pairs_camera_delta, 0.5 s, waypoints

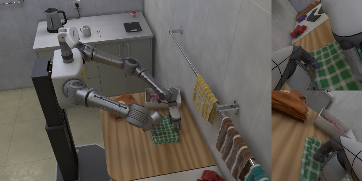R 127 261 1846, 3 78 63, 14 -63 77, 55, tips 13 15 134, 25 86 135, 6 86 135, -11 86 131. L 259 247 1856, 2 77 63, -29 -60 74, 55, tips 13 -15 134, 25 -86 136, 7 -86 135, -12 -87 131. Base. Camera 1400, -3 -77 -63

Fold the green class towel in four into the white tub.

R: position x=+0 y=+7 z=+6 grip=-1 thumb thumb_x=+0 thumb_y=-1 thumb_z=+0 index index_x=+0 index_y=+0 index_z=+0 middle middle_x=+0 middle_y=+0 middle_z=+0 ring ring_x=+0 ring_y=+0 ring_z=+0 | L: position x=+1 y=+9 z=+6 rotation rx=+0.0 ry=+0.0 rz=+0.0 grip=+1 thumb thumb_x=+0 thumb_y=+0 thumb_z=+1 index index_x=+0 index_y=+0 index_z=+0 middle middle_x=+0 middle_y=+0 middle_z=+0 ring ring_x=+0 ring_y=+1 ring_z=+0 | base forward=+0 left=+0 turn_left=+0.0
